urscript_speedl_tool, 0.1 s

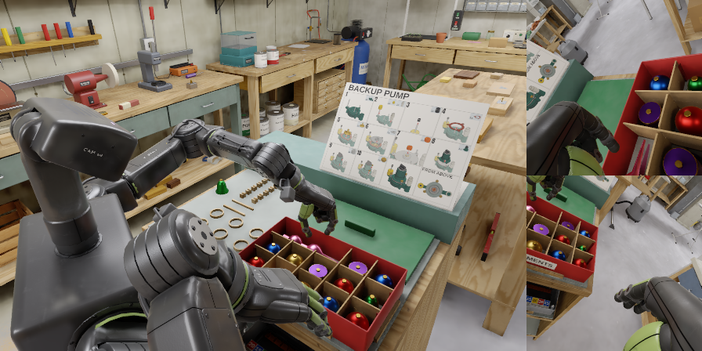R -2 407 304, 0 100 0, 87 0 49, 96, tips 15 -12 123, 21 106 124, 4 106 125, -13 107 122, -28 104 102. L 117 535 680, 3 100 0, -99 3 -11, 17, tips 15 -25 124, 15 -69 125, 6 -43 74, -9 -40 66, -21 -39 60. Base. Camera 1531, -1 48 87, 100 3 0

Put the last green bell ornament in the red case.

speedl(in_tool([-0.003, -0.002, 0.000, 0.00, 0.00, 0.00]), a=5) # right
rq_move(0) # right
set_thumb([0.000, 0.000, 0.000]) # right
set_index([0.000, 0.000, 0.000]) # right
set_middle([0.000, 0.000, 0.000]) # right
set_ring([0.000, 0.000, 0.000]) # right
set_little([0.000, 0.000, 0.000]) # right
speedl(in_tool([-0.197, 0.110, -0.002, 0.00, 0.00, 0.00]), a=5) # left
rq_move(210) # left
set_thumb([0.000, 0.000, 0.000]) # left
set_index([0.000, 0.000, 0.000]) # left
set_middle([0.000, 0.000, 0.000]) # left
set_ring([0.000, 0.000, 0.000]) # left
set_little([0.000, 0.000, 0.000]) # left
set_base([0.000, 0.000, 0.00])
